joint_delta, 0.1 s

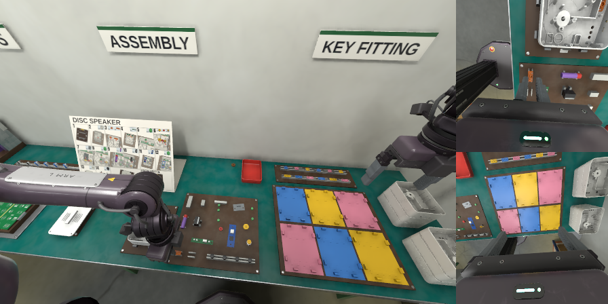R joints -11 132 16 114 -72 38 130, 413 -357 305, 0 0 -100, 0 -100 0, 110. L joints 89 58 -114 137 -73 -19 75, 281 196 53, 1 0 -100, 100 -3 1, 16. Torso joints 738. Base. Camera 135 8 645, 70 8 -71, 11 -99 0

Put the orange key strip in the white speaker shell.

R501500500501500500500500 L491495500501505492526500 B500500500
